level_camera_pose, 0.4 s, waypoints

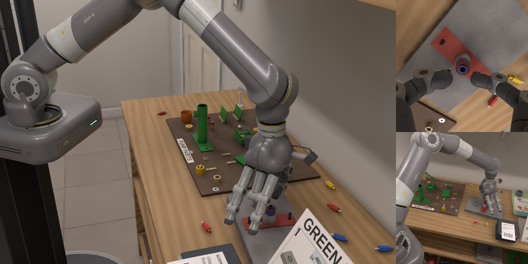R 167 584 787, 6 100 -4, -63 1 -78, 23, tips 0 -25 158, 30 123 159, 0 22 160, -30 122 159. Camera 675, 0 46 89, 100 0 0
R542646447506600496437501422023t500500500i500500500m500500500r500500500

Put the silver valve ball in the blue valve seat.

R541641465510599498437505422020t500502500i500502499m500499500r500502498
